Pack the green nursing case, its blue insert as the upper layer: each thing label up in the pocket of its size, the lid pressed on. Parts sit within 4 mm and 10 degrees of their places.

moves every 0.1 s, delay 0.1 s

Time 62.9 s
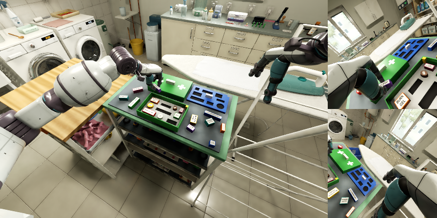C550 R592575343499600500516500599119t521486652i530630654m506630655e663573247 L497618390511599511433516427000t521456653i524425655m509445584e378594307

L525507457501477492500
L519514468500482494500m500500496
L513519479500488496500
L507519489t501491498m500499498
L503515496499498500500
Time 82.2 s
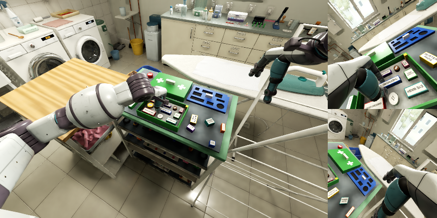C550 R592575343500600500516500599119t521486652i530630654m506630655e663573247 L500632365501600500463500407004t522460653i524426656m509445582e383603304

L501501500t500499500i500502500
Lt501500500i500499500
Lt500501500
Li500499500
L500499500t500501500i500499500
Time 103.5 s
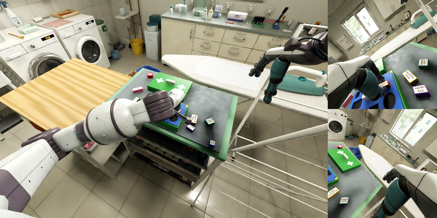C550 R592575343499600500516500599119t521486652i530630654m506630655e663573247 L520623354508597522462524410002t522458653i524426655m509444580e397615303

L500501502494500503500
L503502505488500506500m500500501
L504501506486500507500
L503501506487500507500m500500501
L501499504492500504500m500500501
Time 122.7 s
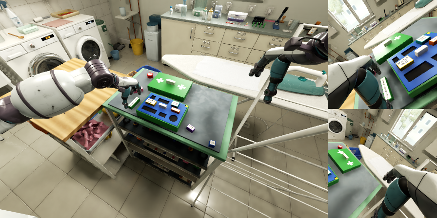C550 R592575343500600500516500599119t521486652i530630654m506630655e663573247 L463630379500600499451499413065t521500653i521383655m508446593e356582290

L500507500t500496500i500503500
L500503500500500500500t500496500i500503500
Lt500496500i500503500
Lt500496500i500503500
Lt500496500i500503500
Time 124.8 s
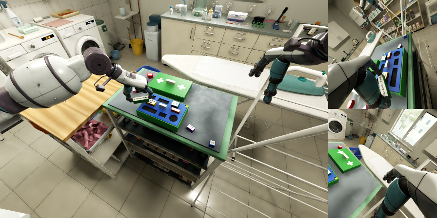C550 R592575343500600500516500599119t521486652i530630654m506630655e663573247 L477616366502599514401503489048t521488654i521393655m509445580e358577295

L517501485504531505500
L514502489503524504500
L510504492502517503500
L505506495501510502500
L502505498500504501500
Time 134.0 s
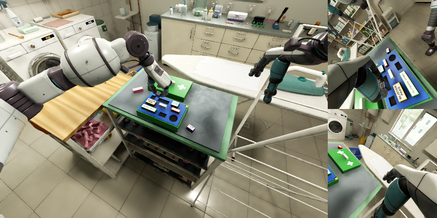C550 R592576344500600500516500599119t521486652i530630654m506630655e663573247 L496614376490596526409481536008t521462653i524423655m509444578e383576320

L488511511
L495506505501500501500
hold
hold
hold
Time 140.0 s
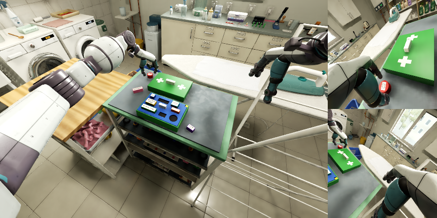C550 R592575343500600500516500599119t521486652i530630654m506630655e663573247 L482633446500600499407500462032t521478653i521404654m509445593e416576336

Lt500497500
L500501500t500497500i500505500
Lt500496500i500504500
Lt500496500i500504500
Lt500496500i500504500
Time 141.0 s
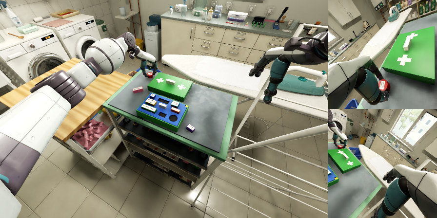C550 R592575343500600500516500599119t521486652i530630654m506630655e663573247 L482633446500600500407500462021t521471654i522414655m509445593e416576336

L505463485500500499500m500501496e477489495
L509460473501501498500t501488498i502512498m500500496e468491490
L512465461501501497500m500500496e463497485
L517478449500501496500m500500496e461506480
L520490440500502496500i501511497m500500496e462511477
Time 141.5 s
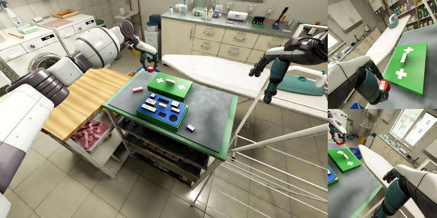C550 R592575344499600500516500599119t521486652i530630654m506630655e663573247 L486615435502600502407502463019t521470653i523415655m509446587e402572332

L522497435500502495500e464512475
L522498434500502495500m500500496
L522501433500502495500
L522502433500502495500
L522501434500502495500m500499498e478507480
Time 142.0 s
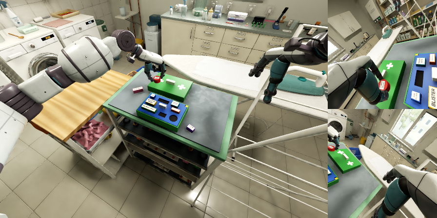C550 R592576343499600500516500599119t521486652i530630654m506630655e663573247 L497612401509600504407510465019t521470653i523415655m509446581e383578319

L522501434500503495500e481505482
L523501434500503495500e484507483
L522501435500502496500e488508484
L520501440500502496500e491509487
L518503448500502496500e494509489
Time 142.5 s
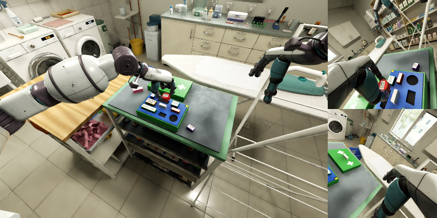C550 R592575343499600500516500599119t521486652i530630654m506630655e663573247 L509612365516598506407518469019t521470653i523415655m509445579e373582309

L513510460
L509512473500501498500
L505515485
L502512494
L501507499
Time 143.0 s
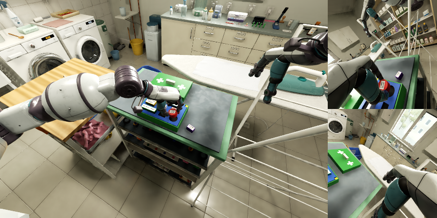C550 R592576343499600500516500599119t521486652i530630654m506630655e663573247 L515617345521598507407522471019t521470653i523415655m509445579e371587304

hold
hold
hold
L500505500t501490498i501509498m500499500
L500509499t501492498i501508498
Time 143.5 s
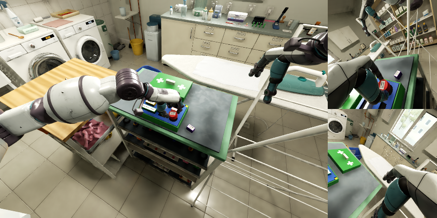C550 R592576343500600500516500599119t521486652i530630654m506630655e663573247 L515618345521598506407522471019t521470653i523415655m509445579e371588304

L499509499i501507499
L499506500t501493499
L499503500i501507499m500501501
L499501499500500501500t501494499i501507499
L501501500498500506500i501506499m500501502
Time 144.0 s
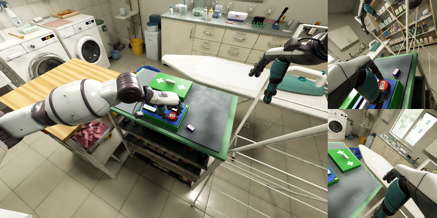C550 R592576343500600500516500599119t521486652i530630654m506630655e663573247 L515622345521598506407522471020t521470653i522415655m509444579e371589303

L505502502496500511500
L507503503495500514500t501495499m500500502
L506503502495500514500
L504501501497500509500
Lt500495499
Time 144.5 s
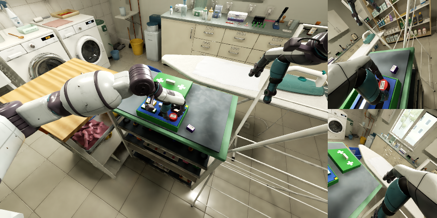C550 R592576343500600500516500599119t521486652i530630654m506630655e663573247 L516623345501600499405501470020t522470653i523414655m509445582e380588312

Lm500500501
hold
Lt500496499i500504499
L501501500t500499500i500502500
Lt501500500i500499500m500500499
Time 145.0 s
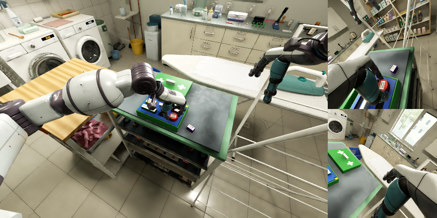C550 R592576343500600500516500599119t521486652i530630654m506630655e663573247 L516623345500600499405499470020t521471653i522414655m509445583e382587314

L500501500t500501500
Li500499500
Lt500501500i500499500
L500498500t500503500i500497500
L500496500t500504500i500496500
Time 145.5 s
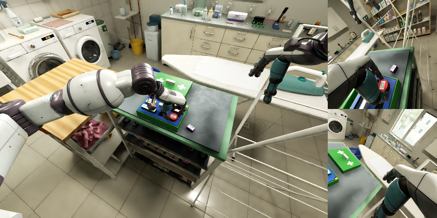C550 R592575343500600500516500599119t521486652i530630654m506630655e663573247 L516624345500600499405499470023t522472653i522412655m509445582e382587314

L500495500t500503500m500501504
L501493499t500501500m500500507
L503490499500498500500m500500507
L510489496501492500500m499500506
L518491493501486500500m499500504
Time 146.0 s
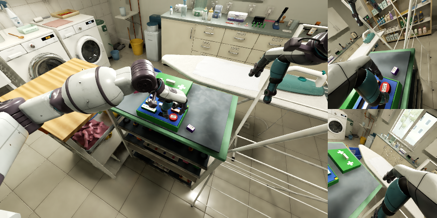C550 R592575343500600500516500599119t521486652i530630654m506630655e663573247 L517620345500600499406499467027t521475653i522409655m509445589e383586315

L528497488500479500500i499501499e528512514
L534504485500474500500m500500502
L534512485501475501500
L530517487501478500500
L522518490501484500500
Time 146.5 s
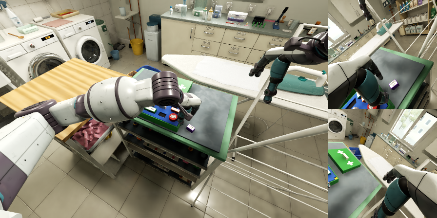C550 R592575343500600500516500599119t521486652i530630654m506630655e663573247 L534622337500600499429499429027t521475653i522409654m508446593e403598321

L513515494501490500500
L506509497501495500500
hold
hold
hold
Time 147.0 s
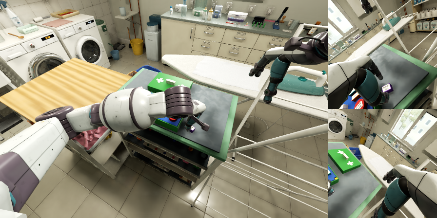C550 R592575343500600500516500599119t521486652i530630654m506630655e663573247 L538626336500600500436500423027t521475653i522409654m508446593e409602321

L500507500t500498500
L500514500t500495500i500504500
L500515500t500495500
L500512500500499500500t500496500
L500510500t500496500i501504500e498501498
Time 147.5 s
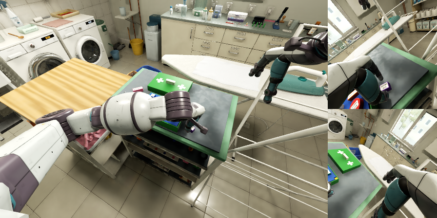C550 R592575343500600500516500599119t521486652i530630654m506630655e663573247 L538631336500600500436500423021t522470653i522412654m508446593e408604319

L500507500t500496500
L500504501t500496500i501504500
L499503500t500496500i500503500
Lt500496500i500503500
L500500500t500496500i500503500
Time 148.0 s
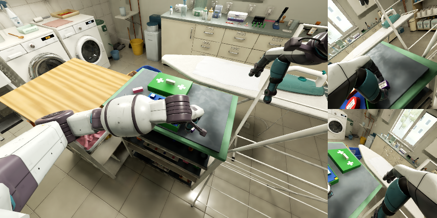C550 R592575343500600500516500599119t521486652i530630654m506630655e663573247 L538634336500600500437500422012t522464653i523418654m508446593e407605318

Lt500496500i500503500
L500499500t499496500i500503500
L500491500t499496500i500504500
L499482501t500499500i499500500
L493472503501499499500t501496499i501504499m500500499
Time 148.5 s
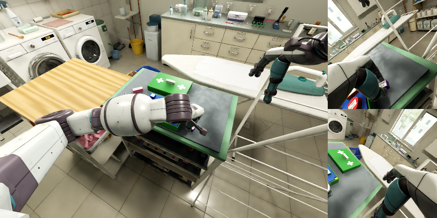C550 R592575343500600500516500599119t521486652i530630654m506630655e663573247 L538632336500600500437500422007t521460654i523420655m508446593e408605318

L485465505502497497500t501492497i501508498m500501496
L472464509503494495500t501490497i501510497e472484497
L461470513503491493500m500500496e458484487
L450482517504489491500t501490498i502510498m500500496e444489472
L445493518505488490500m500500496e437493460
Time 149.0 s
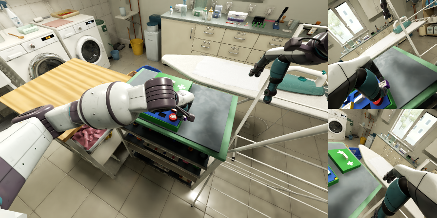C550 R592576344499600500516500599119t521486652i530630654m506630655e663573247 L524615341509599505446510416005t522459653i523422654m508446588e396598317

L449504516505489490500m500500496e442494456
L459508514504491492500
L473510510502494494500i501510497m500500496
L484510506501497496500
L492507503501498499500m500500497
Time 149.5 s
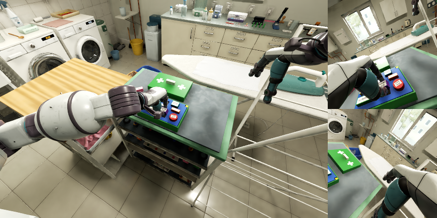C550 R592575343499600500516500599119t521486652i530630654m506630655e663573247 L503618350523596514463522410004t522459653i524422655m509446582e368594296

Lt501490497m500499498
hold
Lm500498498
L500501500t501491497i501508497
L500505499t501493498i501507498
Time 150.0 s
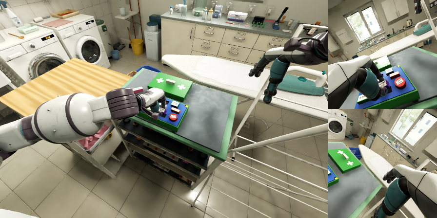C550 R592575343500600500516500599119t521486652i530630654m506630655e663573247 L502618350523596515464523410005t522459653i524422655m509444579e367594295

L499509498501499500500t501494498i501506498
L499509499t501495499i501506499
L500507500i500505499m500500501
L499504501t501495499m500501502
hold
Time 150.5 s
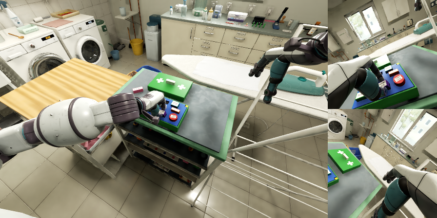C550 R592575343500600500516500599119t521486652i530630654m506630655e663573247 L502622350523596516465523409006t522459653i523421655m509444579e367596294

L500500500502500503500t501496499i501504499m500501502
L502501499503500506500
L504501498504500508500
L504501498504500508500
L502500498t500496499m500500501
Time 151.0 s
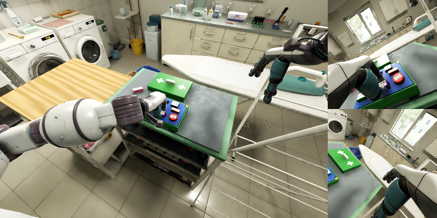C550 R592575343500600500516500599119t521486652i530630654m506630655e663573247 L502623349514597521462525411006t522459653i524421655m509445581e370598296

L501500498500500502500
L500500500496500503500m500500501
L501501503492500505500m500500501e509493516
L503501505490500505500
L503501504490500505500
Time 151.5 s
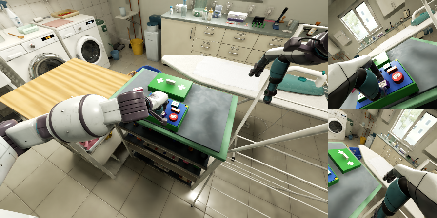C550 R592575343500600500516500599119t521486652i530630654m506630655e663573247 L502623349507599515461516409006t522459653i524421655m509445582e374597301

L501500502493500503500
hold
L500499500
hold
hold
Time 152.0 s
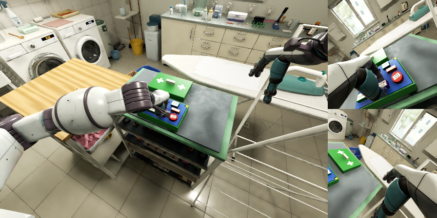C550 R592575343500600500516500599119t521486652i530630654m506630655e663573247 L503623350504600506460507408006t522459653i524421655m509445582e378596305

hold
L500501500t500498500i500502500
Lt501500500i500500501
Lt500501500i500499500
hold
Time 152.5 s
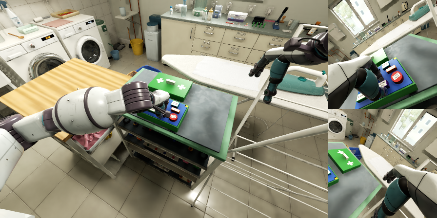C550 R592575343500600500516500599119t521486652i530630654m506630655e663573247 L503623350504600506460507408007t522460653i524419656m509445582e378596305

Lt500501500i500499499
L500499500t500501500
L500497500t500505500i499495500
L500494500t500511500i499492500m500501504
L500488500t500511500i499492500m500500507
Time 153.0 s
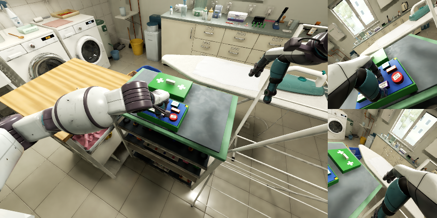C550 R592576343500600500516500599119t521486652i530630654m506630655e663573247 L503623350504600506460507408013t522464653i523416655m509445583e378596305

L500481500i499496500m500500507
L500472500m500500506
L499465502i500501500m500500503e504484514
L495464508500497500500i500501500m500500502e503481515
L489470516499493500500
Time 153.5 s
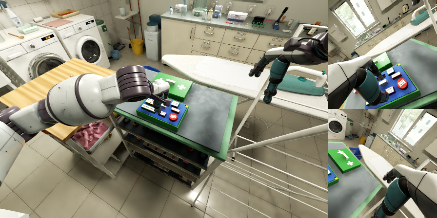C550 R592575343500600500516500599119t521486652i530630654m506630655e663573247 L502608351504600507461508408024t522473653i522410655m509446592e379591309

L482482527498489500500
L475492537498485500500
L469498546498481500500
L466501552498479501500e499493502
L465508555498478501500e501495503
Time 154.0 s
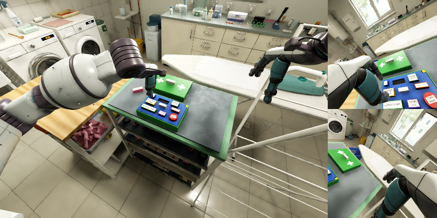C550 R592575343500600500516500599119t521486652i530630654m506630655e663573247 L490601369503600504487504401024t522473653i522411655m509446592e378586312

L464516555499478501500
L464529554499478501500
L466536552499479501500
L470540544499482501500e509510502
L476539534500485502500e508509501
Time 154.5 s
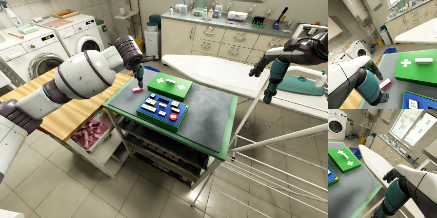C550 R592575343500600500516500599119t521486652i530630654m506630655e663573247 L471615398502600499527499404024t522473653i522411655m509446592e381587313

L484531523501490502500
L491521514502494501500
L496511506
hold
L501501500
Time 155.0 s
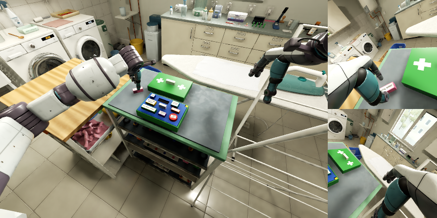C550 R592576343500600500516500599119t521486652i530630654m506630655e663573247 L465627408500600500540500408024t522473653i522411655m509446592e384591314

hold
hold
hold
L500510500500501500500t500496500i500503500
L499519500500502500500t499495500i500505500
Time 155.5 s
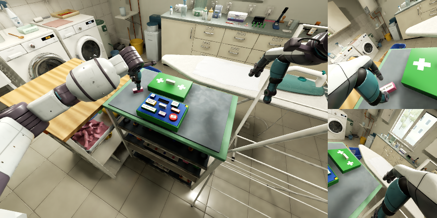C550 R592576344500600500516500599119t521486652i530630654m506630655e663573247 L465627408500600500540500408024t522473653i522411655m509446592e384591313

L499519500t499495500i500505500
L499513500500501500500t500495500i501505500
L500507500t500495500i500505500
L500503500t500496500i500505500
Lt500496500i500505500
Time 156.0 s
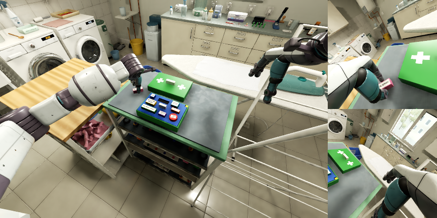C550 R592576343500600500516500599119t521486652i530630654m506630655e663573247 L465635408500600500538500407012t521465653i523419655m509446592e384594311

Lt500495500i501505500
Lt500495500i501505500
L500499500t500499499i500502499
L501492500t501495498i501505498m500500499
L502482499t501491497i501509497m500501496e499491505
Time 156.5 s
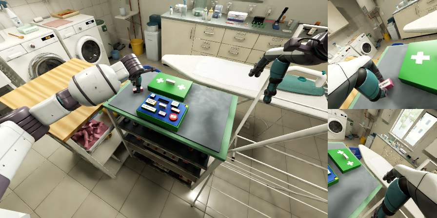C550 R592576344500600500516500599119t521486652i530630654m506630655e663573247 L465634408500600500538500407007t521462653i523423655m509446592e384594311

L506471496499503500500t501489497i501510497e498487508
L512464491497507500500m500500496e500486509
L522464484495513500500t501491498m500500496e503487509
L531468478494518500500m500500496e505488510
L541482470492523500500m500500496e508494510
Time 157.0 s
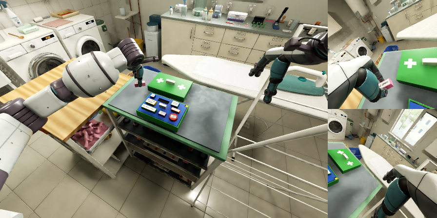C550 R592575344500600500516500599119t521486652i530630654m506630655e663573247 L472617402500600496524496403005t521461653i524423654m509446586e384588315

L548493465491526499500e511499509
L550498464490528497500m500500496e514502508
L547501465490527497500e515504508
L541505469491523496500e515506507
L533508475492518496500m500499498
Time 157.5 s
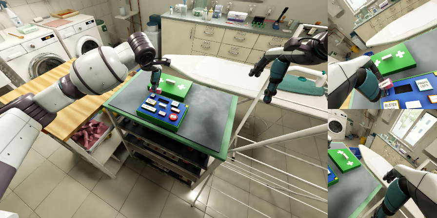C550 R592575343500600500516500599119t521486652i530630654m506630655e663573247 L496614383496598481476480405005t521461653i524423654m509446581e391587320

L523509483494513497500
L514509490497508498500
L506506495498503498500m500499499
L502503498499501499500
hold
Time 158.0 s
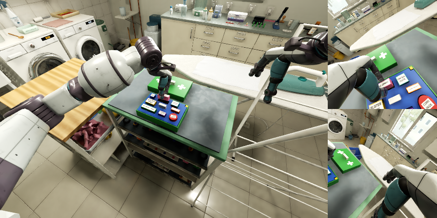C550 R592575343500600500516500599119t521486652i530630654m506630655e663573247 L505618376495597475459475412006t521461653i524423654m509445579e395590321

hold
L500505501499500500500
L499510501t501493498i501507498
L499511500t501494499i501506499
L500507500t501495499i501505499
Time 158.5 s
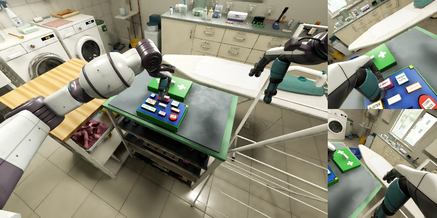C550 R592575343500600500516500599119t521486652i530630654m506630655e663573247 L505621376495596474459474413006t521461653i524423654m509445578e395591321

L499503501m500500501
L498501501500500501500t501496499
L500501500502500504500m500500502
L503502499504500507500i500504499
L504501500m500500502
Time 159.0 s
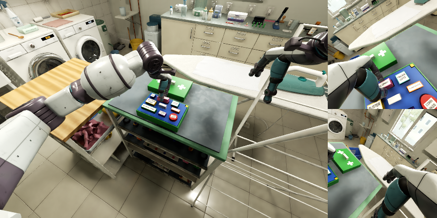C550 R592575343500600500516500599119t521486652i530630654m506630655e663573247 L505622376491597476460474412007t522461653i524423655m509445580e396591321

L502500500501500502500
L500500499504500499500
L498500497508500496500m500500501
L497501495510500495500
L498501495510500495500
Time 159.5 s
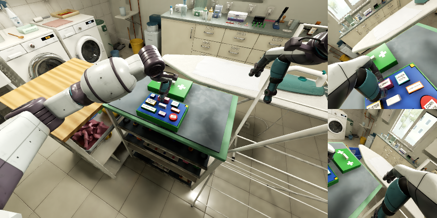C550 R592575343499600500516500599119t521486652i530630654m506630655e663573247 L505623376492599485460483410007t522461653i523423655m509445582e395592320

L499501497506500497500
hold
hold
hold
hold
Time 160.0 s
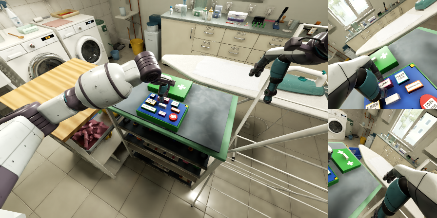C550 R592575343499600500516500599119t521486652i530630654m506630655e663573247 L505623375496600492460491409007t522461653i523423655m509445582e391594316

hold
Lt500498500i500502500
L500501500t501500500i500501500
Lt500501500i500499500
hold
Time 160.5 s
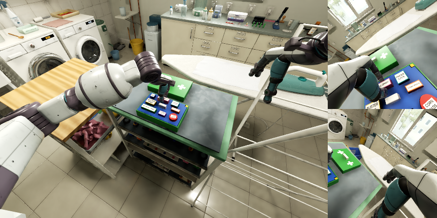C550 R592575343500600500516500599119t521486652i530630654m506630655e663573247 L505623375496600492460491409008t522462653i523422655m509445582e391594316

Lt500501500i500499500
L500499500t500501500i500499500
L500497500t500504500i499496500
L500494501
L501491501m500500503
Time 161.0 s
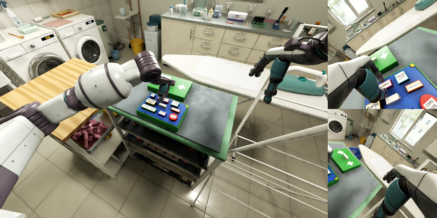C550 R592575343500600500516500599119t521486652i530630654m506630655e663573247 L505622375496600492460491409013t522465653i523419655m509445582e391594316

L501488500501500499500e499493503
L500485499504500497500m500502506
L499485499507500496500m500501505
L499491499505500498500t500501500m500501505
L499497500502500499500
